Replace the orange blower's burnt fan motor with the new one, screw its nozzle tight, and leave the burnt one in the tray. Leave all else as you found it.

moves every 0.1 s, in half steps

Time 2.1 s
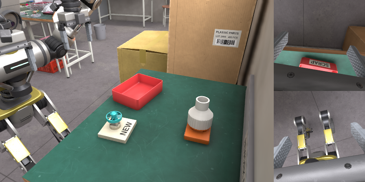C531 R404569387500600500443500418110e342527351 L437565449500600500557500582110e442529518

hold
B504500503
B513500512
B525501524
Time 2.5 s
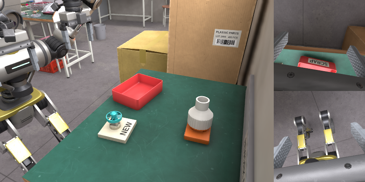C531 R408569386500600500445500416110e345527350 L440564449500600500555500584110e443529518

B538501536
B549502546
B557503554
R502500501 L502502501 B562503559
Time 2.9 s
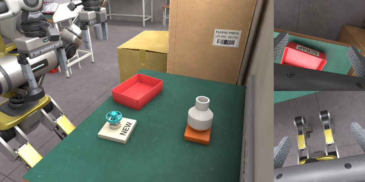C531 R436569383500600500458500409110e375527340 L459565451500600500542500591110e451529520

B564503561
B564504561
B561504558
B555503553
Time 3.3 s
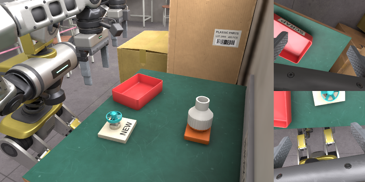C531 R471569386500600500474500403110e420527332 L482565456500600500526500597110e461529523

R500500500 L498498500 B546502545
B536501535
R498500500 B525501524
B512500512
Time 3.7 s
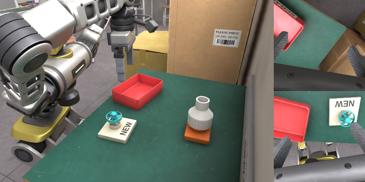C531 R489569390500600500484500401110e447527332 L493565461500600500516500599110e467529526

L498500498
hold
hold
R500500500
hold
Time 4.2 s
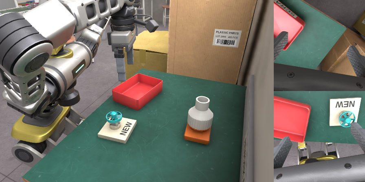C531 R488569390500600500484500401110e448527332 L493565461500600500516500599110e467529526

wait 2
E496502
E476509
E447521
E420531
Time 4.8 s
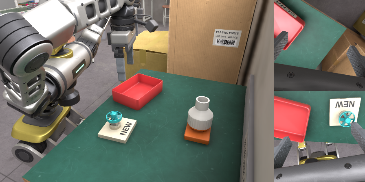C531 R488569390500600500484500401110e448527332 L493565461500600500516500599110e467529526

E410535
E423530
E451519
hold
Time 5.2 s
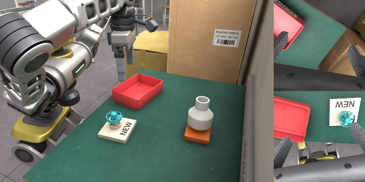C531 R488569390500600500484500401110e448527332 L493565461500600500516500599110e467529526

hold
hold
hold
hold
hold
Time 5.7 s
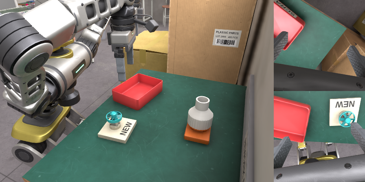C531 R488569390500600500484500401110e448527332 L493565461500600500516500599110e467529526

R507500497500520500500 L508504488500494504500
R516500491500544500500 L518512475498486512500
R526500485500574500500e489486511 L534522451496474521500
R535500481500596500500e487480516 L547530432495464528500
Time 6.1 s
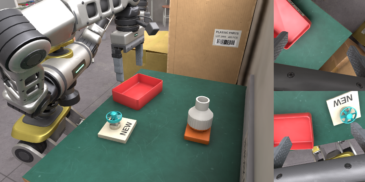C531 R492569388500600500446500416110e447526333 L498568454489599497502503600110e472528521

R539498479500608500500e489480520 L558536417494456533500
R541498478500612500500e492482523 L563538408494452537500
R540498481500612500500e504492516 L564540405492452538500
R542500480499612498500e511498511 L566538405490450539500
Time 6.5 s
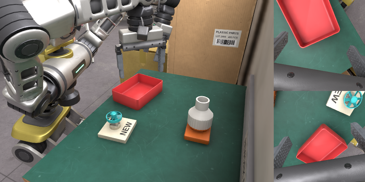C531 R501568384500600500402500482110e446522337 L511576434465593485467503594110e486530503

R541502478500612500500e517504508 L568538404485450537500
R539500479500612500500e514502512 L569536401480452535500
R539498479500612500500e517504510 L570534399473452533500
R539498479499612498500e519506509 L572534398468450531500
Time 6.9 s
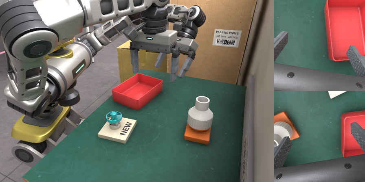C531 R509568380500600500415500552110e449523339 L524583416453579461439503579110e498542488

R539500479500612500500e520504511 L575532399464450528500
R539500479500612500500e521504513 L575530401464450528500
R541500478500612500500e521504515 L573528406464452528500
R539500479500612500500e524508516 L569526417467458525500
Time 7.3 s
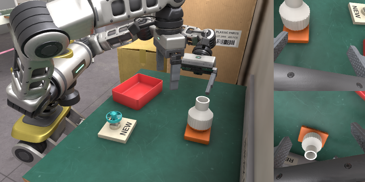C531 R518568374500600500491500600110e454524342 L541591393460552425412502548110e506558479

R539500479498612501500e524508516 L552516439477468516500
R539498479498612501500e528512514 L533510460485480511500
R540498481499612498500e527512517 L516502482492490506500
R541500478499612498500e529516516 L507502495
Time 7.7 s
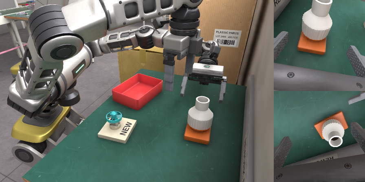C531 R527568370500600500567500574110e460526345 L547593385467542416407499537110e507566474

R539498479500612500500e529516518
R539500479500612500500e531520517
R540500481500610500500e533520521
R538500482500606500500e534524523
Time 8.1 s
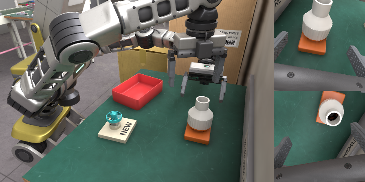C531 R535568366500600500600500501110e466530349 L547592385467542416407500537110e507566474

R531498485500586500500e527520519
R519500490500558500500e518514516
R510500493499530498500e508504509
Re501500502
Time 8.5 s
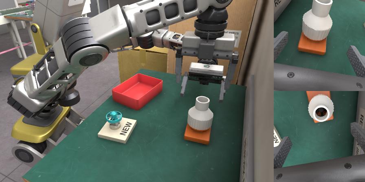C531 R539568364500600500594500465110e471533353 L547593385467542416407500537110e507566474

hold
hold
R504512505500506500500 L499512492
R508528509500518500500 L497526482
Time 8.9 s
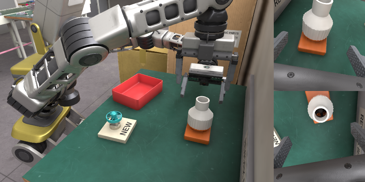C531 R539569364500600500592500462110e471533353 L547594384467542416407500537110e507567474

R515552515500532500500 L494548466
R519568518500546500490e516522491 L493562453500500500491
R515576515500554500500e513522486 L492556449
R509574507500558500490 L489540455500500500488
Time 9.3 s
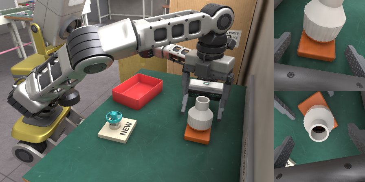C531 R543584367500600500574500433091e473537351 L545605375466542416407500537090e507574466

R503570503500560500500 L489522463
R500570500500558500496 L490512472
R498556501500546500500 L496504484
R499538503502532499500e497486514 L498502494
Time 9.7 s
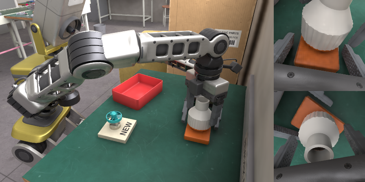C531 R543597368500600500544500410087e473539348 L544608370467542416407500537090e505577460

R500518500502518499500e497482523
Re497488514
R500500500500500500500
hold
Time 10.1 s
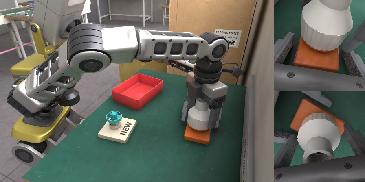C531 R543598368500600500539500408087e473536352 L544608370467542416407500537090e505577460

hold
hold
R500500500500500500474 L500500500500500500468
hold
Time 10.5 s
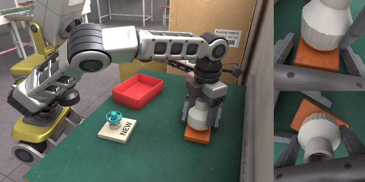C531 R543598368500600500539500408069e473536352 L544608370466542416407500537073e505577460

hold
hold
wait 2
R500500500500480500500e503512486
R500500500500456500500e505524472
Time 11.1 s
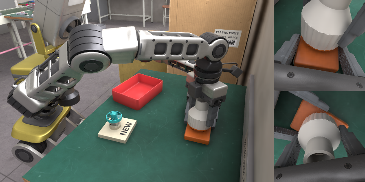C531 R543598368500600500543500410069e473537351 L544608370467542416407500536071e506577461

R500500500500424500500e508528468
R500500500500400500500e508532468
R498500501500388500500
R498500501500388500500
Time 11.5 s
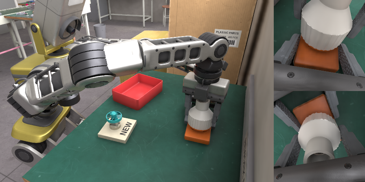C531 R543598368500600500590500456069e474543344 L544608370467542416407500537071e505577460

R500500500500388500500
R500500500500386500500
R500500500500386500500
R500500500500388500500
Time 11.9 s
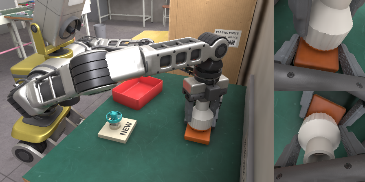C531 R543598368500600500593500537069e475547342 L544608370467542416407500537071e505577460

R500500500500388500500
R500500500500386500500
R500500500500386500500e500506496
R500500500500386500500
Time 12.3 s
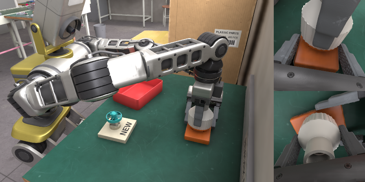C531 R543598368500600500536500593069e476549341 L544608370467542416407500537071e505577460

R500500500500386500500e499502498
R500500500500388500500
R500500500500388500500
R500500500500386500500
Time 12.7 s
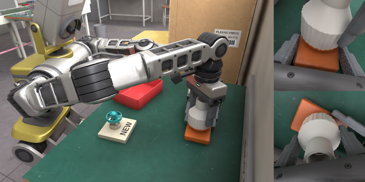C531 R543598368500600500455500589069e476550340 L544608370467542416407500537071e505577460

R500500500500386500500
R500500500500386500500
R500500500500388500500
R500500500500388500500e502504499
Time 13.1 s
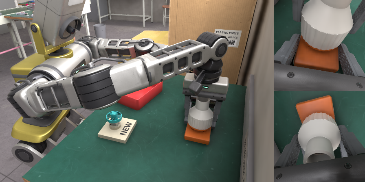C531 R543598368500600500404500527069e477553339 L544608370467542416407500537071e505577460

R500500500500386500500
R500500500500386500500
R500500500500386500500
R500500500500388500500
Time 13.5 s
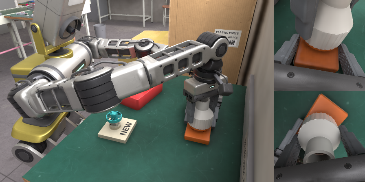C531 R543598368500600500415500447069e477555339 L544608370467542416407500537071e505577460

R500500500500388500500
R500500500500386500500
R500500500500386500500
R500500500500390500500e500500500
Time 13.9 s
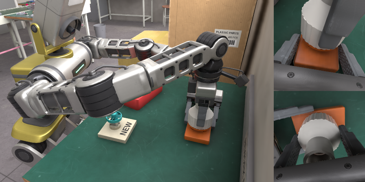C531 R543598368500600500483500402069e478557339 L544608370467542416407500537071e505577460

R500500500500410500500
R500500500500434500500
R500500500500464500500
hold
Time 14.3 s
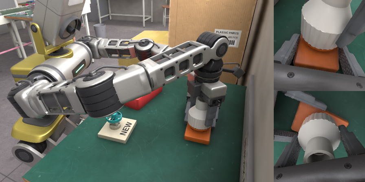C531 R543598368500600500532500405069e478557339 L544608370467542416407500537071e505577460

hold
R500500500500500500512
hold
hold
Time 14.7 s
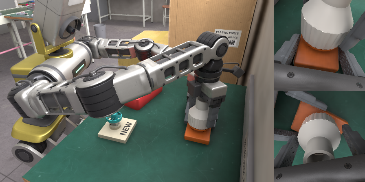C531 R543598368500600500533500406081e478557339 L544608370467542416407500537071e505577460

hold
R500500500500508500500
R500500500500544500500
R500500500500584500500
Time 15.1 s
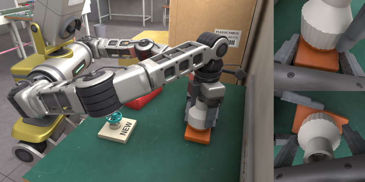C531 R543598368500600500512500401081e478557339 L544608370467542416407500537071e505577460

R500500500500604500500
R500500500500608500500
R500500500500610500500
R498500501500610500500e496488502
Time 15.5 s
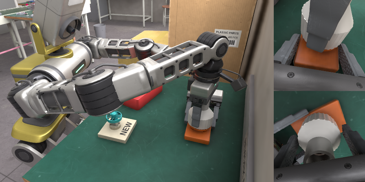C531 R543598368500600500437500422081e478556339 L544608370467542416407500537071e505577460

R500498500500610500500
R500498500500608500500
R500500500500608500500
R500500500500608500500
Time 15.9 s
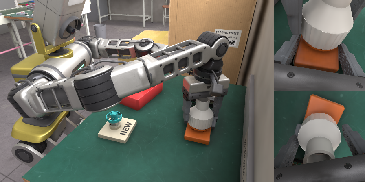C531 R543598368500600500400500491081e477554340 L544608370467542416407500537071e505577460

R500500500500610500500
R500500500500610500500e495486504
R500500500500608500500
R500500500500608500500
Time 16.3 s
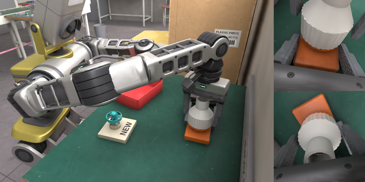C531 R543598368500600500424500565081e477552340 L544608370467542416407500537071e505577460

R500500500500608500500
R500500500500610500500
R500500500500610500500
R500500500500608500500
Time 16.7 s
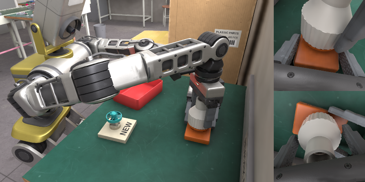C531 R543598368500600500495500600081e476550341 L544608370467542416407500537071e505577460

R500500500500608500500e494482507
R498500501500608500500 L500500500
R500498500500608500500
R500500500500610500500
